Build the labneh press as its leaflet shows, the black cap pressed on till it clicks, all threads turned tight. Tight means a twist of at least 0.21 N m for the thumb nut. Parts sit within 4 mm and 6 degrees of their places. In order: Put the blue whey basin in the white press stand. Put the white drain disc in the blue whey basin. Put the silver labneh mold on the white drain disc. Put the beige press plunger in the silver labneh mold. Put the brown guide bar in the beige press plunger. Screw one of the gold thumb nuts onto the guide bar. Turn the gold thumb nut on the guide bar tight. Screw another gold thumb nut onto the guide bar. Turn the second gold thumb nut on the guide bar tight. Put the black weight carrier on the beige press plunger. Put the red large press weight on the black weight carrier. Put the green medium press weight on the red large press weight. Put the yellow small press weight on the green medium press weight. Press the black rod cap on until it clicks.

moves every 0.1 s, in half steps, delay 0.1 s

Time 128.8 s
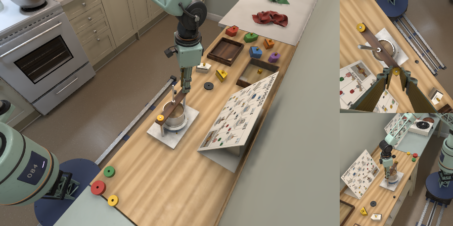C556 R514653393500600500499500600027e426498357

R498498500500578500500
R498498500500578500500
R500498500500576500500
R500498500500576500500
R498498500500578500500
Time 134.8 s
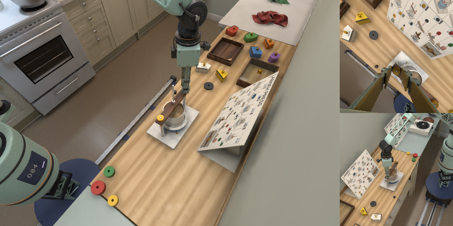C556 R514653393500600500500500400037e426498357

hold
hold
hold
hold
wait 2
R500500500500534500500
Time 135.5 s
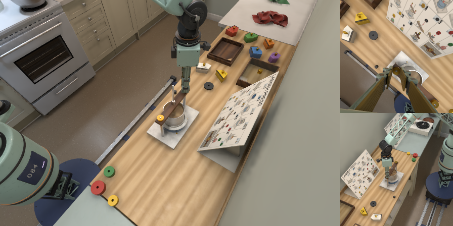C556 R514653393500600500500500400028e426498357

R500500500500568500500
R500500500500578500500
R500500500500578500500
R500500500500578500500
R500500500500578500500
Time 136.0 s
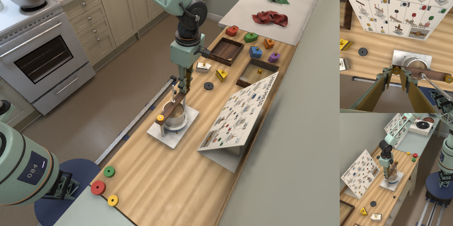C556 R514653393500600500434500425028e426498357

R500500500500578500500
R500500500500578500500
R500500500500578500500
R500500500500578500500
R500500500500578500500
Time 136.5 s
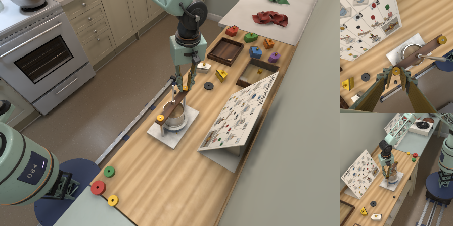C556 R514653393500600500400500491028e426498357

R498500500500578500500
R498500500500578500500
R498500500500578500500
R500500500500578500500
R500500500500578500500
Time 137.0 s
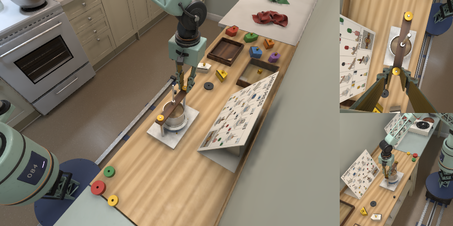C556 R514653393500600500422500562027e426498357

R500500500500578500500
R500500500500578500500
R500500500500578500500
R500498500500578500500
R500498500500578500500
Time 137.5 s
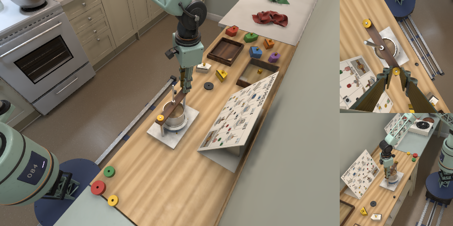C556 R514653393500600500486500599027e426498357

R500498500500578500500
R500498500500578500500
R500498500500578500500
R500498500500578500500
R500498500500578500500
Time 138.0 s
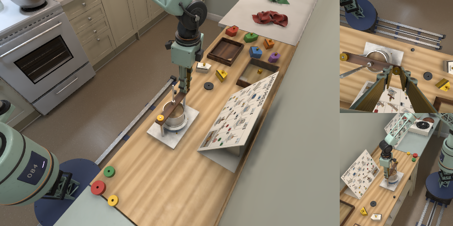C556 R514653393500600500558500581027e426498357

R500498500500578500500
R500498500500578500500
R498498500500578500500
R498498500500580500500
R500498498500582500500
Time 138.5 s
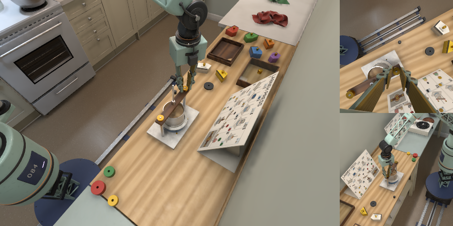C556 R514653393500600500598500520029e426498357

R500500498500580500500
R498500500500560500500
R498500500500526500500
R498500500500506500500
hold
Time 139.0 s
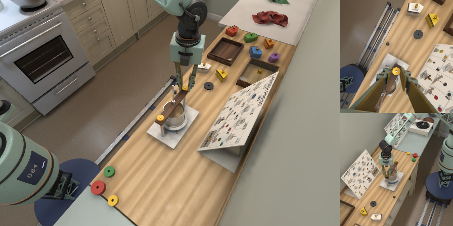C556 R514653393500600500597500477028e426498357

hold
R498500500500516500500
R498500500500546500500
R498500500500546500500
hold
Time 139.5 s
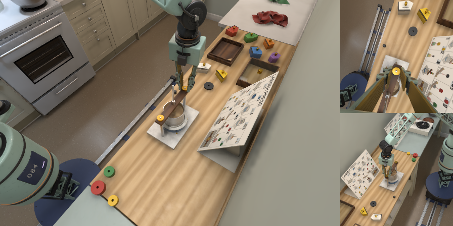C556 R514653393501600500589499455028e426498357

R498500500500506502500
hold
R498500500500502500518
hold
hold
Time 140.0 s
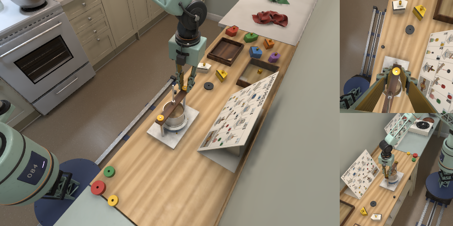C556 R514653393500600500588500453031e426498357

R500500500
hold
R500486500
R500464500
R505454503
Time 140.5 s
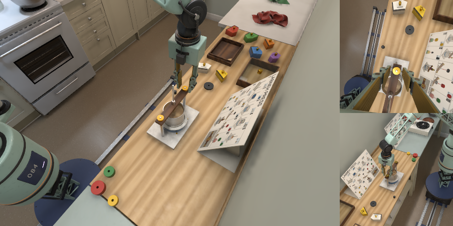C556 R513649393500600500588500453046e424496356

R512460510
R527488528506498499500
R542518546515498494530
R556544556520498489500
R559554561526496486500
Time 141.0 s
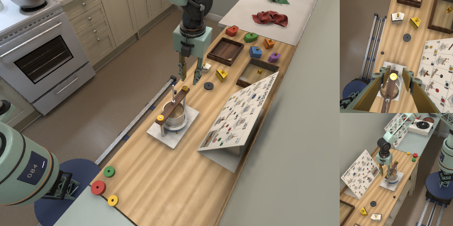C556 R522648402504600508589500454046e427500358

R559556563530494485500
R561558563532496483500
R559560563532496483500
R559562561532496483500
R556564560532496483500
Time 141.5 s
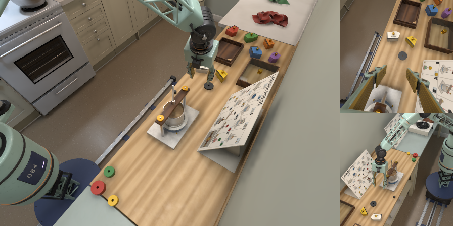C556 R538664419514594532591501458076e438513359

R554564556532496483500
R553564554532498485500
R553566550528498485500
R543560542520498489500
R527548530513500492500
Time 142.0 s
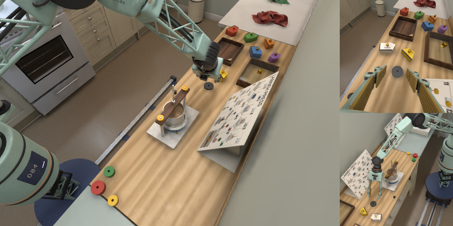C556 R551682433521583552592501461076e451533360

R513530516
R505514507
hold
hold
R500516500
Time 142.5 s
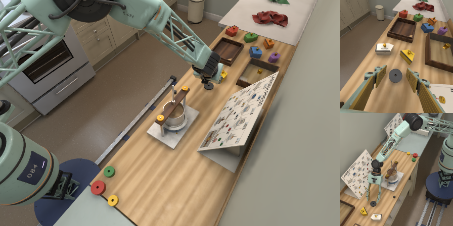C556 R553686435523581554592500461076e452537361

R502532500
R502542502
R500540502
R500532500
R500526500
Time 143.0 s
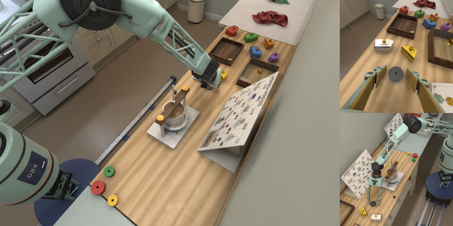C556 R553695436523581554592500461076e455543362

R500512500
R500502500
hold
R500500500500500500473
hold
hold
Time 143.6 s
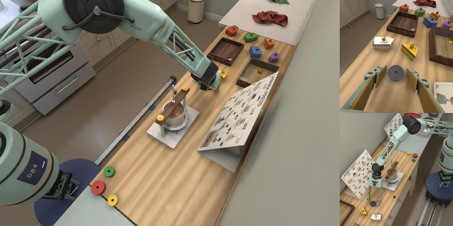C556 R553697436523580555592500461068e456544362

hold
hold
hold
R500478500
R497452496
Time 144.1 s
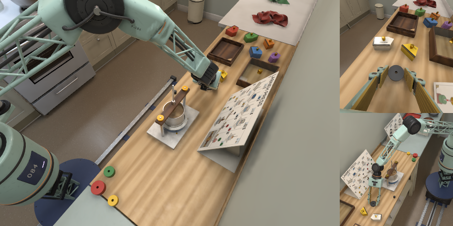C556 R553696436524580555592500461060e455543362

R488426486
R478418475498502502500
R468412465498504502500
R463414457498504502500
R458420450
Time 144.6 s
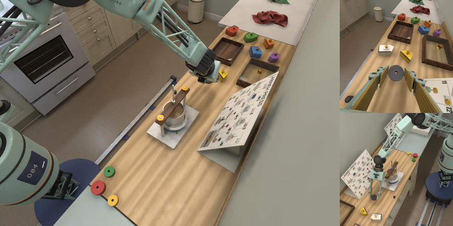C556 R547673428527580554590499457060e446522356

R455422446499502504500
R453424445499504504500
R451426445499504504500
R450430443499502504500
R450430441499502504500
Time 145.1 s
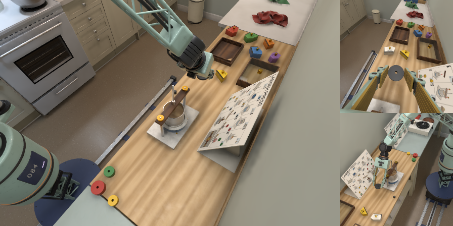C556 R534652413529580553588499453060e431500346

R450432439499504504500
R448434440499504504500
R447436438499502504500
R445438438499502504500
R445440436499504504500
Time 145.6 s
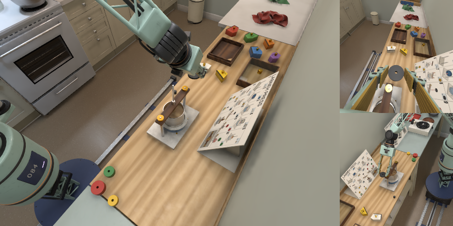C556 R520634396532580552586499449060e414481334

R445442434499504504500
R443446432499502504500
R440450431499502504500
R443458432499502504500
R447470438
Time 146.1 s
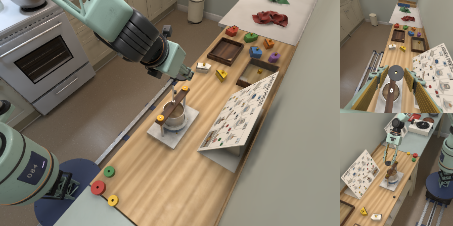C556 R505619378534579551584499445060e395467323

R460492456
R477510471
R490516487
hold
R500500500498500500500
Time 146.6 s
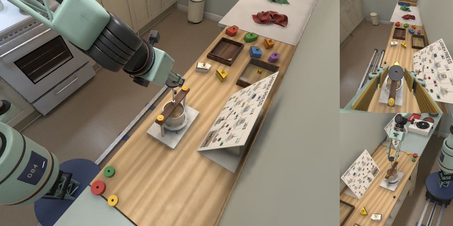C556 R499619371532580550584501446060e391465320

hold
R500502500
R500512500
R500524500
R502532500
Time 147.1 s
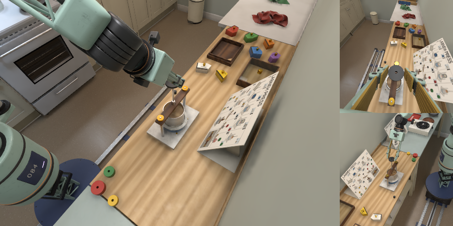C556 R499621371532581550584500446060e393466320

R502534498
R500552498
R498574500
R500584502
R500578500
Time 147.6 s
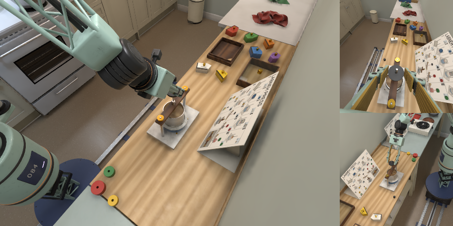C556 R499638371532580550584500446060e405473321

R500558498
R500538498500502500513
R498518498
R500506500498500500500
hold
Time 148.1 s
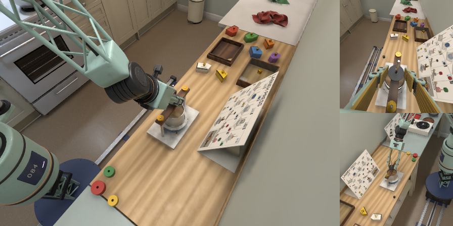C556 R499647371532580550584500445069e412478322

hold
hold
hold
hold
R492484491
R487466480
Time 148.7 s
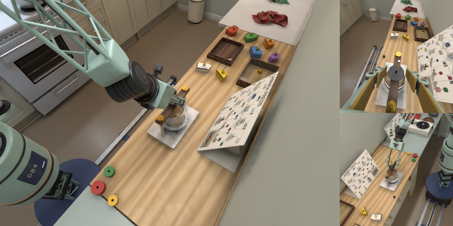C556 R498646370532581550584500445073e411477322

R484450478
R489448484
R495454493
R498464498
R500480502
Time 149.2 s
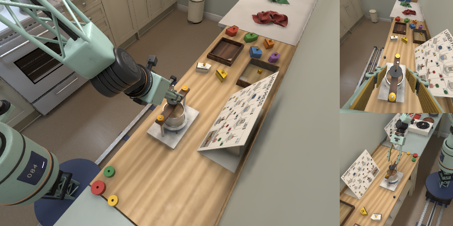C556 R496634366533581550584500445073e400470319

hold
R500500500
hold
hold
B498496500
B493489500
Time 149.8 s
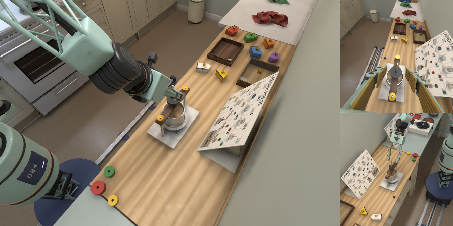C556 R496633366532581550584500445073e399469318

B488480500
B484471501
B479465501
B475458501
B473453501
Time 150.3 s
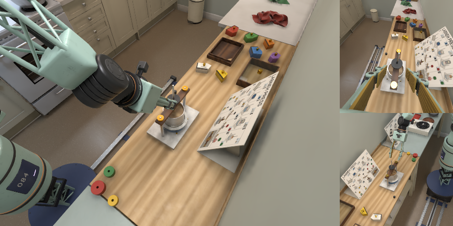C556 R486633353532581550584500446073e388469303

B470448501
B468445501
B466443502
B465442501
B465442501
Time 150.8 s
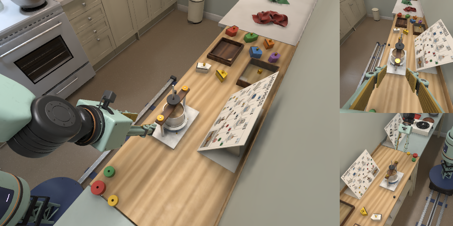C556 R467633325532581550584500446073e369469274

B466443501
B468446502
B470450502
B473454501
B476459501
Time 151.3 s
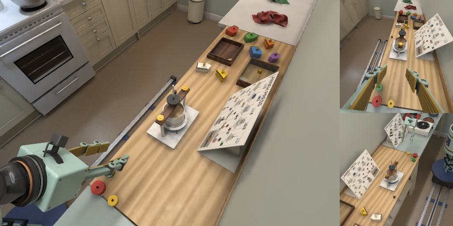C556 R447633297532580550584500447073e350469246

B479466501
B484474500
B489482500
B494490500
hold
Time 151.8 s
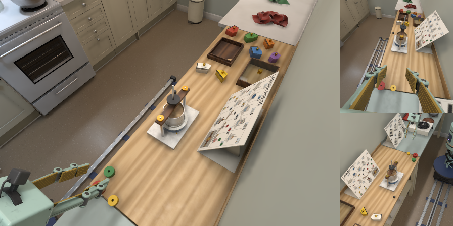C556 R437633283532580551585500447073e341469233

hold
hold
hold
hold
hold
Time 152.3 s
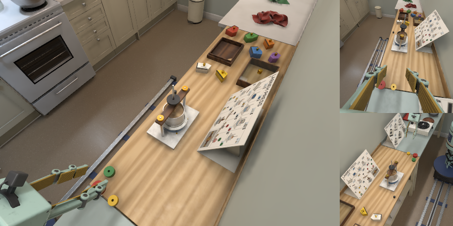C556 R437633283532581550585500447073e341469234

R490524502
R479550505500500500503
R469574509500502500503
R461586510498502500503
R457594511
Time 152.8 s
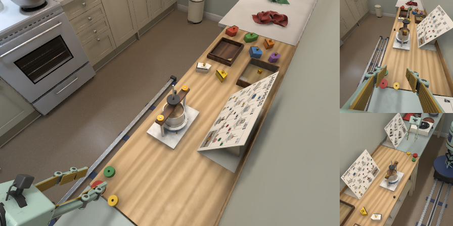C556 R431647284532581550584500446076e349475236

R455596511
R455596509498500502500
R457594509
R461594510498500502500
R465590508496502503500
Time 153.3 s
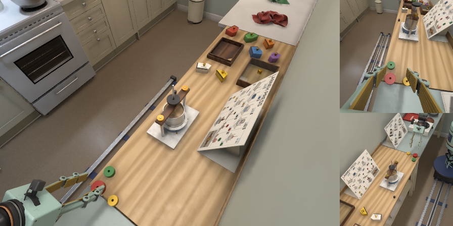C556 R419674287531581549584500446076e367490242

R475572506
R484550503498500500500
R492526501
hold
hold
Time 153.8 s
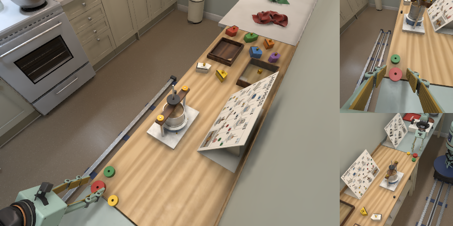C556 R415686288531582548584500445076e376499246

hold
R502516500
R502532500
R502542500
R500538500
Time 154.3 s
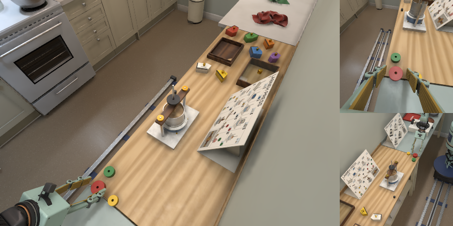C556 R416691288531582548584500445076e380504246

R500532500
R500524500
R498512500
R500504500
hold
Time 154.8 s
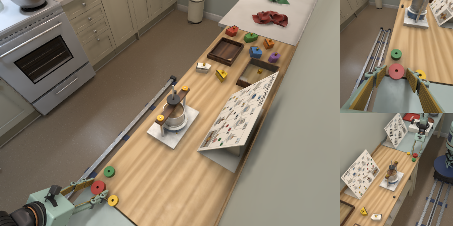C556 R415697288531582548584500445076e384509247

R500500500500500500472
hold
hold
hold
hold
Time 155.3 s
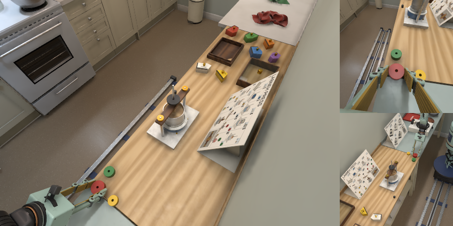C556 R415697288531582548584500445057e384509247

hold
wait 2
R502478502
R509456507
R524438524
R543430542
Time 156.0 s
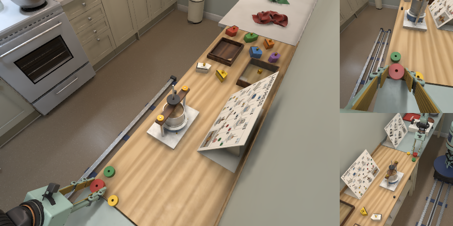C556 R418689291531582548584500445057e378502248

R553428552
R556428556
R558434558503502495500
R558434558
R560434557
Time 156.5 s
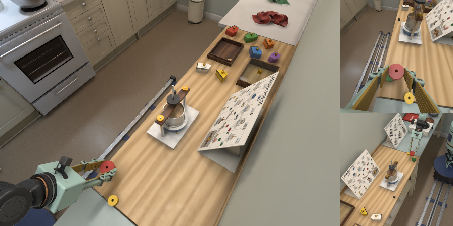C556 R433671306531583547584500445057e366491255

R558436558
R560436557
R560434559
R560436561
R560436559
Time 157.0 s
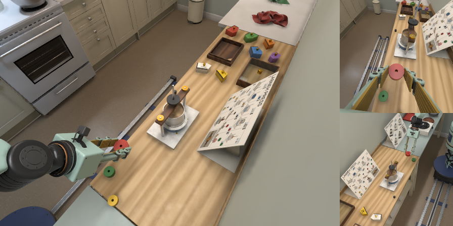C556 R450655322530583547584500445057e360487261

R562436561
R562436561
R562438561
R563438563
R565440563
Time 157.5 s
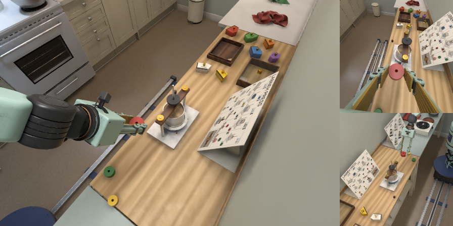C556 R467639339530583547584500445057e360489267

R565442563
R563442565
R563442567
R565446566
R565448566
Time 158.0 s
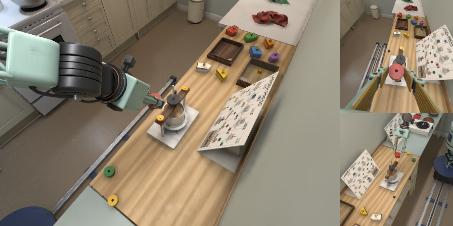C556 R484624356530584546584500445057e365496274

R563456565
R560466561
R546488547
R527504530
R510506515
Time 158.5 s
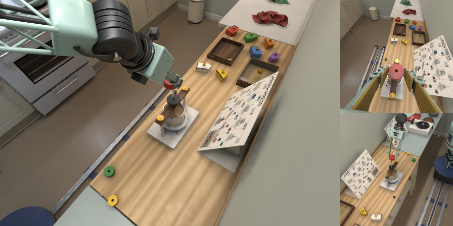C556 R498618370531583547584500445057e372508282

R500500502
hold
hold
hold
hold
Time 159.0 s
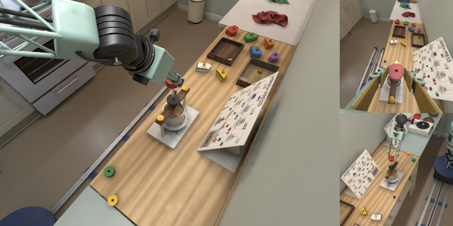C556 R498619370532582548583500445057e372508281

R500508500
R500520500
R500526502500498500500
R500526500
R500540498
